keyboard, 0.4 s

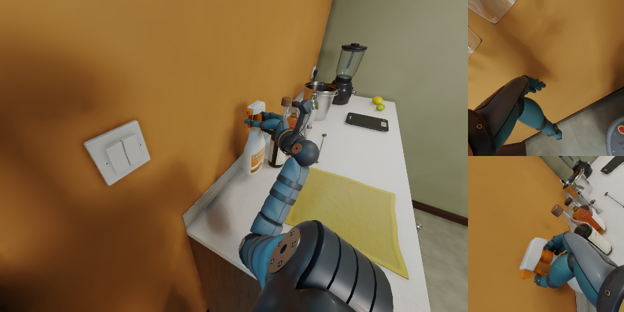R 69 273 554, -81 5 58, 59 13 80, 58, tips 14 8 124, 20 81 126, 3 82 126, -13 86 122, -27 82 109. L -292 657 -128, 0 100 0, 85 0 -52, 96, tips 15 12 123, 21 -106 124, 4 -106 125, -13 -107 122, -28 -104 102. Camera 1455, 0 61 79, 100 0 0

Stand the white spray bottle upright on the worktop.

R> f19 k1 j1 x15 little -1 1 0
